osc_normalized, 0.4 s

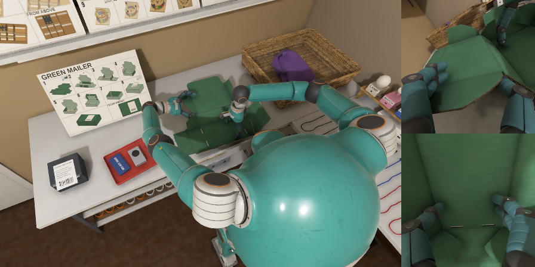R 429 -56 18, 1 1 -100, 100 -3 1, 92, tips 0 -54 145, 12 51 146, -12 60 146. L 598 74 68, 7 -96 -29, -88 8 -46, 75, tips 0 47 145, 12 -45 147, -12 -45 146. Base. Camera -120 346 936, 52 -22 -83, -37 -93 2

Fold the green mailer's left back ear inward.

[0.000, 0.000, 0.000, 0.000, 0.000, 0.000, -0.50, 0.000, 0.000, 0.000, 0.000, 0.000, 0.000, 0.000, 0.000, 0.000, -0.024, 0.032, 0.036, 0.009, -0.390, -0.071, -0.17, 0.000, 0.000, 0.000, 0.000, 0.000, 0.000, 0.000, 0.000, 0.000, 0.000, 0.000, 0.000]
